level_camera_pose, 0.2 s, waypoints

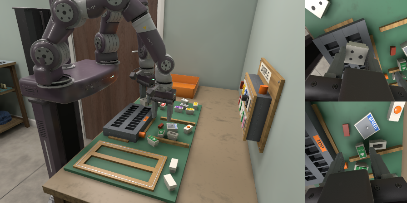R 49 383 727, -1 100 0, 91 1 -42, 55. L -20 366 879, 1 100 1, 64 0 -77, 44. Base. Camera 481, 1 40 92, 100 -3 0
R512596432499600500591501458055 L495591470501600501564500423044 B500500500

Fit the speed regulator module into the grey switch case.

R519598435499600499598501482055 L485592470500600500585500447034
